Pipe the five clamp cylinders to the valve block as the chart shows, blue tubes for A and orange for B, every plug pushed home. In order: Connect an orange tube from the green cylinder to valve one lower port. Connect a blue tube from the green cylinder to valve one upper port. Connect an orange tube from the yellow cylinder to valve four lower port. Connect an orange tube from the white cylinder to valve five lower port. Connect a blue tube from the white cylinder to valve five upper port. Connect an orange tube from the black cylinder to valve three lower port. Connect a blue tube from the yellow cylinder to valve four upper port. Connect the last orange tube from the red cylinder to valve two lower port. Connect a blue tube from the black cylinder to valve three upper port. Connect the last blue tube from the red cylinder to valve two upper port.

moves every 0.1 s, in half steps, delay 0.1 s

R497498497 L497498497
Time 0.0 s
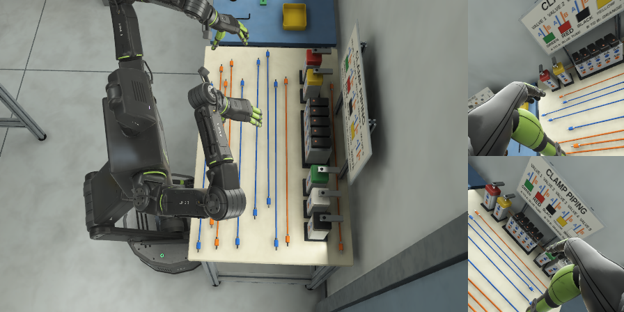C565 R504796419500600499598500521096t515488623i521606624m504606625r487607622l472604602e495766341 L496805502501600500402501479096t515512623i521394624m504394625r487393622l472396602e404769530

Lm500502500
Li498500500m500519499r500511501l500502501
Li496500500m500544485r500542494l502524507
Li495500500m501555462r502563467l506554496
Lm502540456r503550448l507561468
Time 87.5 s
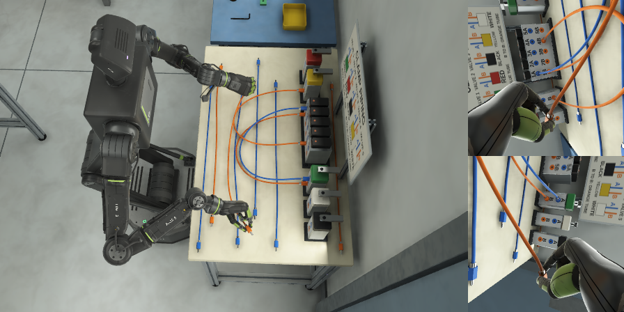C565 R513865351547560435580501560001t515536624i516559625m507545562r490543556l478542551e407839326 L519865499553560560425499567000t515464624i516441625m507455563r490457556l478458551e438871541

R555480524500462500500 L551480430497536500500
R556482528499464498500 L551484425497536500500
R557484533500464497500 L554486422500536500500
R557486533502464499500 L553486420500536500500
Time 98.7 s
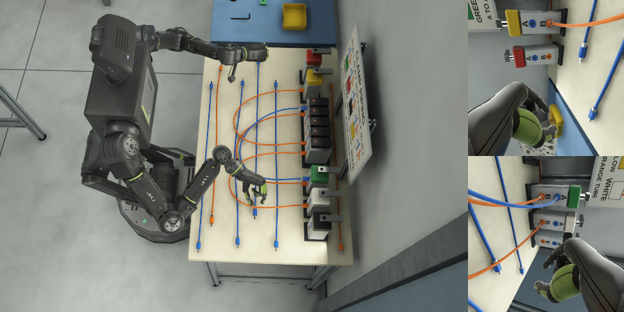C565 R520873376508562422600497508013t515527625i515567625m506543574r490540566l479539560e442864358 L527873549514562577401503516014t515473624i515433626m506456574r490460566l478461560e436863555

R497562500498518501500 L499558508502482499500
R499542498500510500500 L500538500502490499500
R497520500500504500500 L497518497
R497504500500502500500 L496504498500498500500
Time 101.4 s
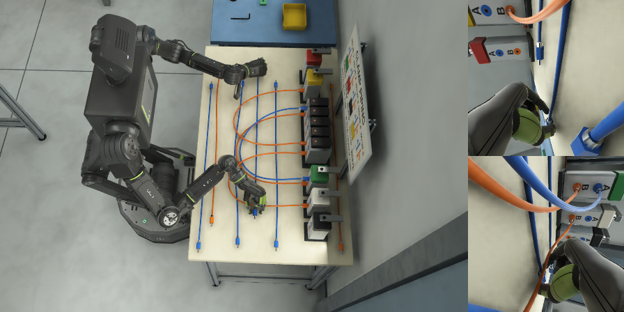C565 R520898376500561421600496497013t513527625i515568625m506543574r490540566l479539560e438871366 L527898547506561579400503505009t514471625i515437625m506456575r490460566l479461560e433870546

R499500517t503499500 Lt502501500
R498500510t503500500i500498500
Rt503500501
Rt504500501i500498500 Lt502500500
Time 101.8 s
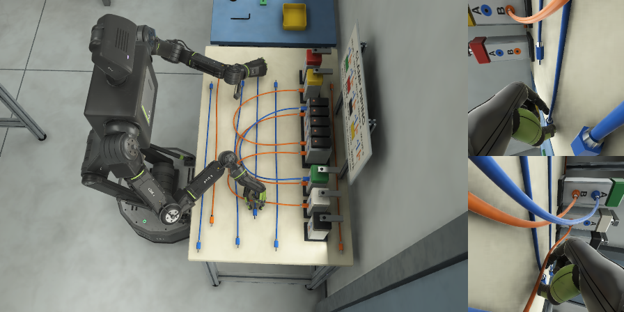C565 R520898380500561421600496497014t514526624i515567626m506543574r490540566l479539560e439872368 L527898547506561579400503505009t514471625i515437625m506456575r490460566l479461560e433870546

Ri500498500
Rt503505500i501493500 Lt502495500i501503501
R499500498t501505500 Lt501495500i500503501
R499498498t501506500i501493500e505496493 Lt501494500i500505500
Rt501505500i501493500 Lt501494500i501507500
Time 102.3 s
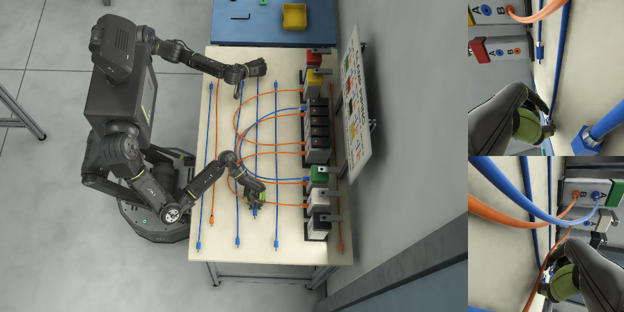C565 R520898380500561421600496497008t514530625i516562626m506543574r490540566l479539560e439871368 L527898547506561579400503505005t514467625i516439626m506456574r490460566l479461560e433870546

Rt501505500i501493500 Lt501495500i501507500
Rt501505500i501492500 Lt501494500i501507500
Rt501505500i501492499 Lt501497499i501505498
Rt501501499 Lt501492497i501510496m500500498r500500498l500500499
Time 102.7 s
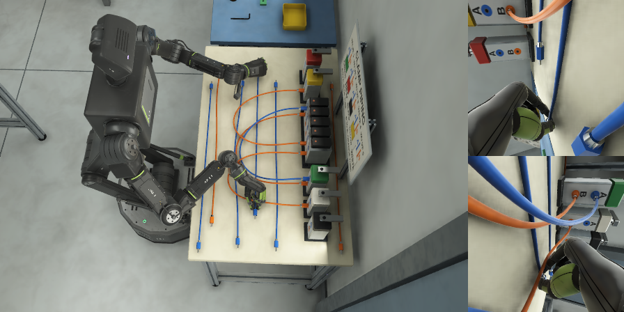C565 R520898380500561421600496497000t515534625i516556627m506543574r490540566l479539560e439871367 L527898547506561579400503505000t514464625i516443627m506456574r490460566l479461560e433870546

Rt501507498i501490497m500500499r500500499 L498498501t502484495i503518494m500500497r500500497l501500497
R494492500t501513496i502485495m500500497r500500497l500500497 L496492501t502485495i503516495m500500497
R489484499t502516495i503482493 L490484498t502484495i503517494m500500497r500500497l501499497
R477476498i503483494m500500497r500500497 L477476498t501488497i502512496m500500497r500500497l501500497
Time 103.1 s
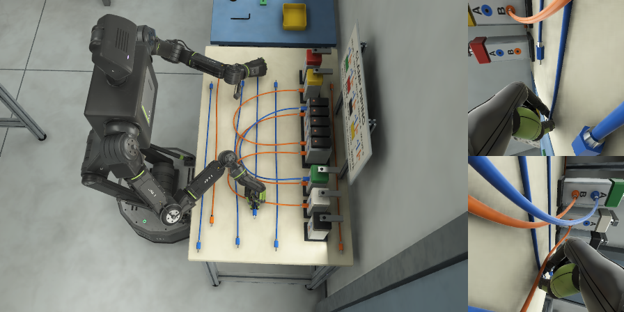C565 R520898380500561421600496497000t515535625i516554626m506543573r490540565l479540559e439871367 L527898547506561579400503505000t515464625i516445626m506456572r490460564l479461557e432870546

R462472498m500500497r500500497l501500498 L461472497t501490497i501510497m500500497l500500498
R441476498m500500497l501501498 L441474495m500500497r500500497l500500498
R425482498500502500500t501514496i502486495m500500497r500500497l501501498 L425482496m500500497
R419488498t501513496i502487495m500500497r500500497l500500498 L420488495t501488497i502512496m500500497r499499498l500499499
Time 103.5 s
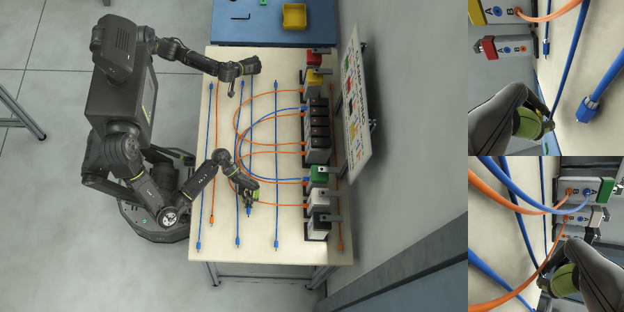C565 R510893380500562421600496497000t515534625i517553626m506543569r491540561l479540555e432872363 L517893546506561579400504505000t515464625i516445627m506456568r491460560l479460554e424870551

R419494498t501514496i502486495m500500497l500500498 L421492497t501487496i502513495m500500497r499499498l500499499
R429504497t502517495i503485495m501500497r499501497l500500498 L431502496t501485495i502514495l500499498
R445512497t502518495i503484494m501500497l500501498e449510499 L443514498t502484495i503516494m500499498r500499498e458490515
R465522499t501517495i502486495m500501498e457510505 L465522499t502486496i503515495l500499498
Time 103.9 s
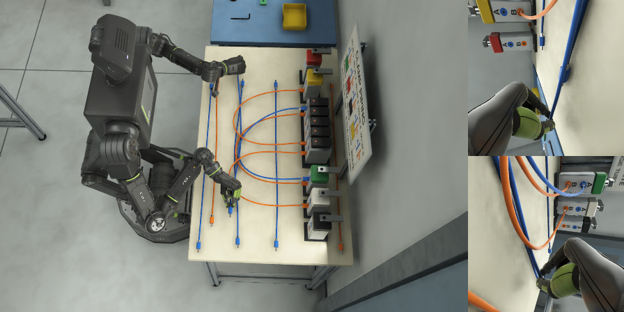C565 R494892380500562421600496496000t515534625i518552626m507543565r490541558l479540553e421873360 L501892546506561579400504505000t514463625i516444626m506456564r490459558l478459552e412868555

R482526500t501514496i500488495r500501499l500501499 L482526500t501490497i501511496r500499499l500499499
R493522498m500501499r500502499 L494522500i500510497m500500501r500499500l500500501
R499514498t502514496m500501499 L499514498t501491497r500499501
R500508500i501488496 L499506498m500501502
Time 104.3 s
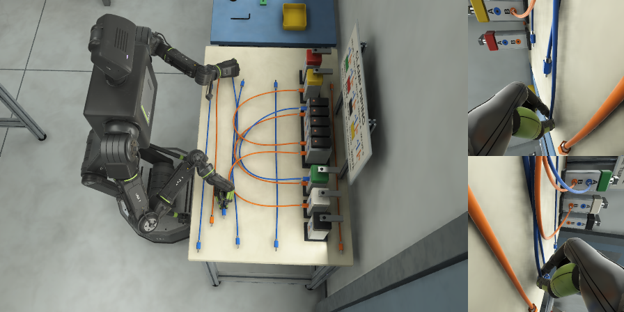C565 R490897380499561421600496496000t514534625i518552626m506544563r490542556l478542551e418874361 L497897546506561579400504505000t514463625i516444627m506455563r490458557l478458551e409867555

Lr500500501
R499500498
Rt502516496i501487495
hold
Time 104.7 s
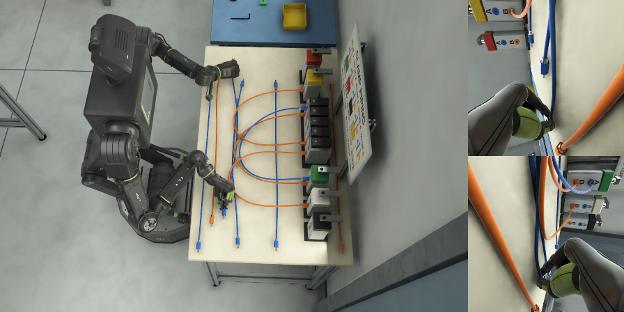C565 R490898380499561421600496496000t514534625i518552626m506545562r490543556l478542551e417874361 L497898545506561579400504504000t515463625i516444627m506456565r490458558l478459552e409868554

R499500496t501510497i500493498m500499503r500499502l500499501
Rt501501498i499508501m500498507r500499503l501498503 L500500500
Rt501495499i498515500m500500508r500498508l501498507
Rt501493499i498517500m500501507r500499505 L500500500500500503500t501489497i501512496l501500501
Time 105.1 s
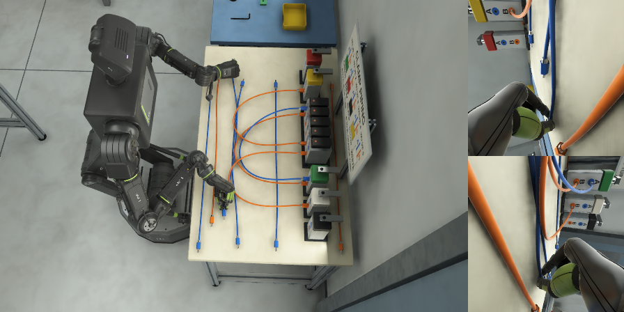C565 R490898379499561421600496496001t514533625i516555626m506543567r490542558l479540553e417874360 L497898545506561579400504504000t515464625i516444627m506456565r490458558l478459552e409868554

Ri499512498m500500506 L501496502500500516500t502488497i502513496l501500500
R500498497i500504499r500500502l500500502 L503492500501500528500t501489497i502512496m500499499r500500499
R503498485t500499500m500499501 L504492499502500533500t501491498i501510497m500499500
R502500475r500500502 L504492499501500536500i501510497m500500501r500500501
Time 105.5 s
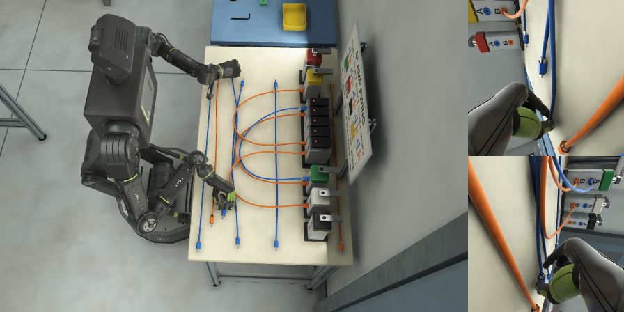C565 R490898379499561421600496496014t515527624i515568625m506544574r490541564l479539559e417873359 L497897546497561579401489505000t514464625i516445627m506456565r490458558l479459553e415868553

R500500479r500500502 L503492500501498536500l500500501
L503492500501498536500t501490497
L503494500501500536500
L503494500502500533500
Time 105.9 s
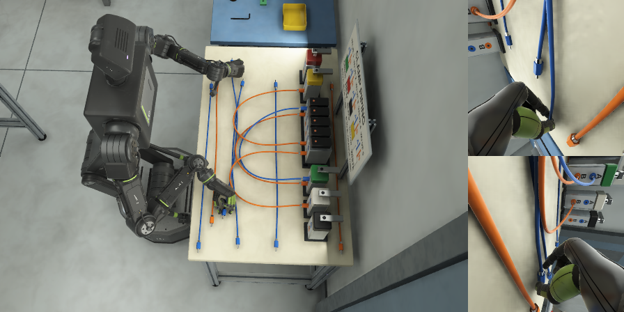C565 R491898375499561421600496496014t515526624i515567625m507543574r490540566l479539559e416872357 L497896546481557580407463504000t514464626i516445627m506456566r490458559l478459553e425869551

L503496500501500520500
hold
hold
Rt501501500 L497496500500500500500
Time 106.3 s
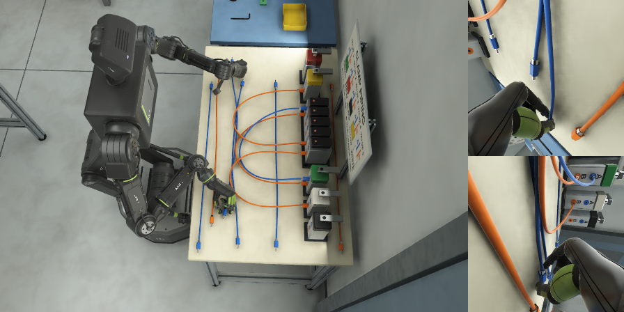C565 R491898375499561421600496496014t515526624i515567625m507543574r490540566l479539559e416872357 L498896546474554580413452504000t514464625i516445627m506456566r490458559l478459553e429869550

hold
hold
R500498500502500499500t500505500i500496500
R498498501500500497500
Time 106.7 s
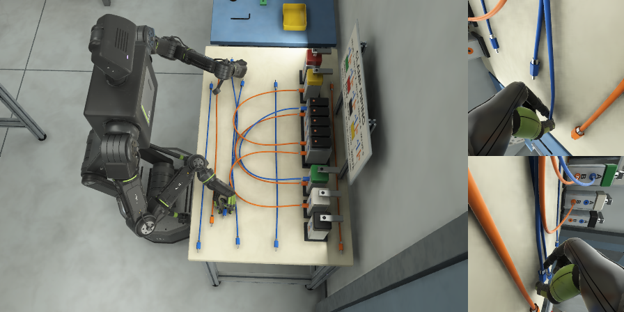C565 R491898375499561421600496496013t515527624i515567625m507543574r490540566l479539559e416872357 L498896546474554580413452504000t514464625i516445627m506456566r490458559l478459553e429869550

R498498501500500497500i500496500 Lt501489497i502511497
Rt500504500i500495500
Rt500504500
Rt500504500i500495500
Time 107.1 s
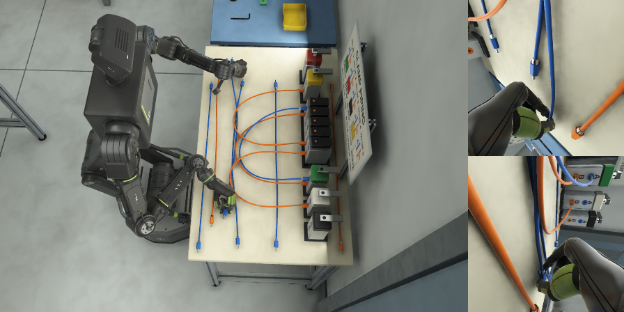C565 R491898376500562421600495496006t515532624i515562625m507543574r490540566l479539559e416872358 L498896546474554580413452504000t514464626i516445626m506456566r490458559l478459553e429869550

Rt500500499i500499500 L499500498t501494498i500505499m500500502r500501501l501501501
Rt501505498i501494498r500500499 L499502498t501502499i499495500m500501505r500500503l500500502
Rt501510497i502490496m500500497r500500497l500500497 L499502498500500497500t500508499i498486500m500501507r500502506l501502504
Rt501513496i502488495l501500497 L497502500499500493500t500508499i498483500m500500506r500501505
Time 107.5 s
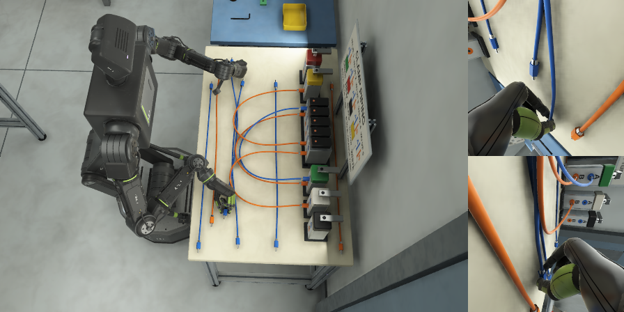C565 R491898376500562421600495496003t515533624i516560626m507543574r490540566l479539559e416872358 L498896545474554580413452504000t514465625i516445626m506456568r490458560l479460554e429869549

Ri502489496m500500497r500500497 L497500500499500480500t500507499i499489498r500501503l500502503
Rm500500497r500500497l501501498 L496500501498500470500i500496498r500500502l500500502
Rm500500497l500500498 L494500505499500464500t500501500i500498499
Rm500500497r500500497l500500498 L493500511499500464500
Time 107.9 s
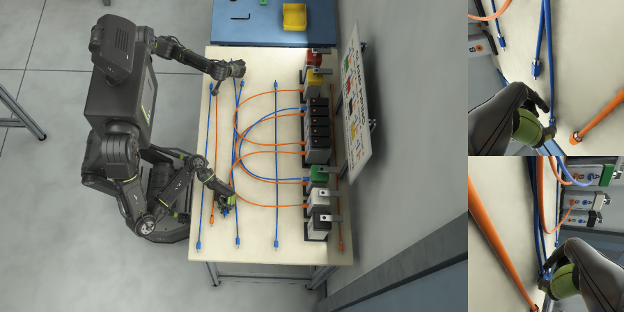C565 R491898376500562421600495496002t515534624i516558625m507544570r490540562l479540556e416872358 L498897545481557580407464504014t515473624i515433625m506456574r490460565l479462559e424869551

Rm500500497r500500497l500500498 L495500512499500464500i500500501
L496502514500502466500
Rm500500497r500501497l500501498 L495504512500502469500i500501500
L495502510498500473500t500495500i500506500e466488516
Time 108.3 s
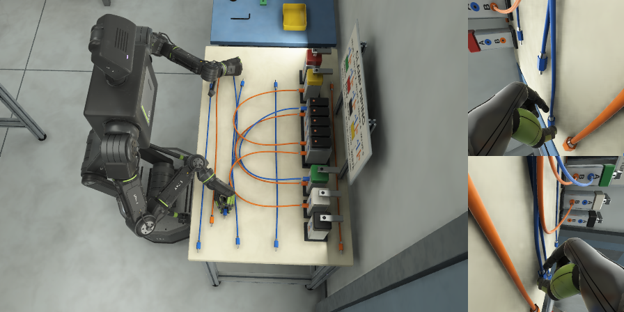C565 R491898376500562421600495496002t515534624i516558625m507544566r490540559l479540553e416872358 L498897548497561579401490504014t515474624i515432626m506456574r490460566l479461559e413867555

L498502507498500483500
Ri501490497m500501498r499501499l500501499 L498502504501500492500t500495500i500505500
L500502503t501495500i501506500
Lt500496500i501506500
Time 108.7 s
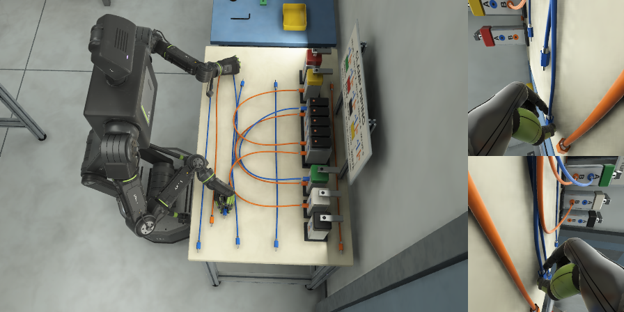C565 R491898376500562421600495496002t515535624i516559625m507544564r490542557l478541552e416873358 L497898550506561579400504504006t514468624i515438626m506456574r490460566l479461559e408866557

Rt502511496r500502499 Lt501495500i501506500
Lt501497499i500504499
Lt501492497i501508497m500500498r500500498l500500499
Lt502488496i502512495m500500497r500500497l500500497
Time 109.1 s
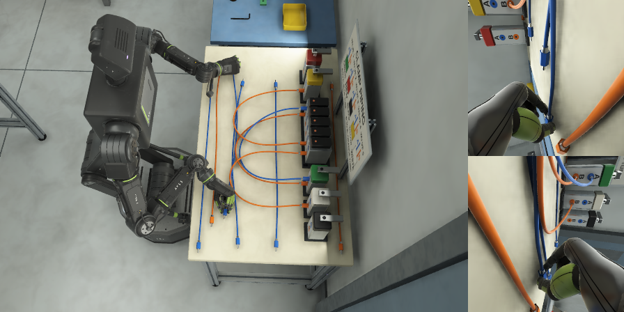C565 R491898376500562421600495496002t515535623i516559625m507545563r490543556l478542551e416873358 L497898550506561579400504504003t514467625i516441626m506456574r490460566l479461559e408866557

Lt501492498i501507498m500500497l501500497
Lt501494498i501505498m500500497r500500497
Rt501514496i502486495 L499498498t501492498i501506498m500500497r500500497l501499498
R496490498500500503500t502522492i504479491 L496490501500500503500t502489496i502510496m500500497l500500498
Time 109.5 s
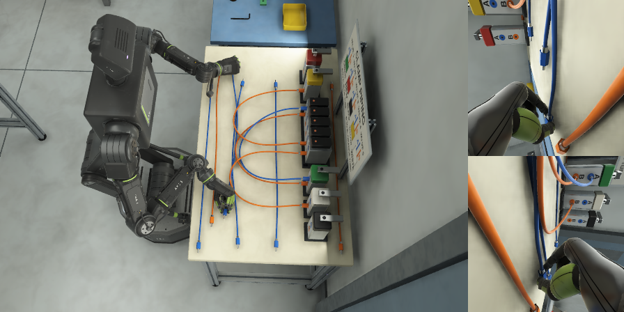C565 R491898376500562421600495496002t516535623i516559625m507545563r490543556l478542551e416873358 L497898550506561579400504504003t514467624i516442625m506456570r490460562l479461556e408866557

R492478497500500506500t502523491i504477490 L493478501i502511496m500500497r500500497l500500498
R485456497500500506500t503523491 L486456502500500503500t502488496m500500497l500500498
R479438497500500506500i502476489e489506509 L480436501501500504500t501488497m500500497r500500497l500499498
R484426493500494503500t503523491e482512518 L486424493501506504500t501487496i502512496m500500497
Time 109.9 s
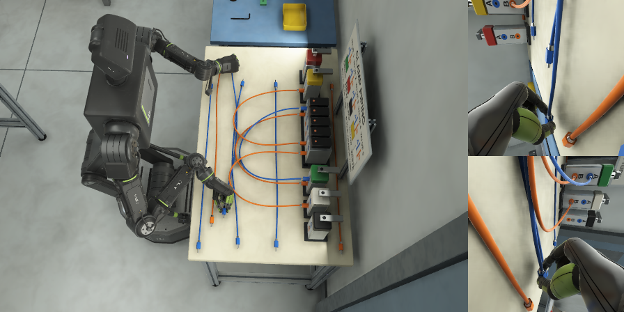C565 R489893375498562421600498496001t515536624i519558625m507545563r490543556l478542551e416872357 L496894550505562579400502504002t515466624i516442625m507456567r491460560l479461554e408864558

R495426488498488501500e482510516 L498424483501512502500t501484495i502514495m500500497r499499498l500499499
R513434478498480501500e488498495 L514434467500522500500t502482494i502517494m500499498l500499499
R528448471498472501500e493478464 L527448451500530500500t502484495i502515495m500499498l500499499
R534458466499466498500e494460437 L533458440500534500500t502489497i502511497r500499499l500499499
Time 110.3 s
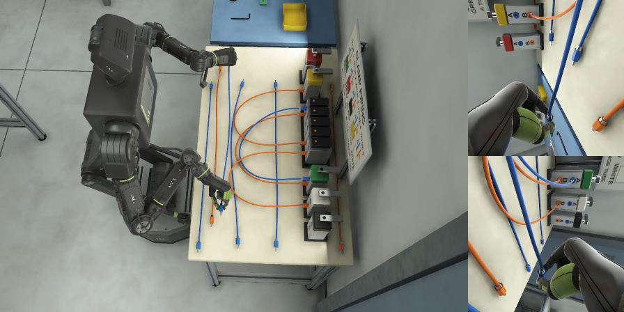C565 R488878373504562421600500505001t515535624i516558625m507545563r490543556l478542551e413873359 L495878547511561578401501514002t515466624i516442625m507456564r490459557l479459552e411861562

R537462466499462498500e492450426 L536460438500536500500t502487496i502512496
R538464470500462500500 L536462435500538500500r500499499
R540462476500462500500 L538462431502538499500t501484495i502515494r500498499
R542462485499462498500 L543464424502538499500t502482494i503517493
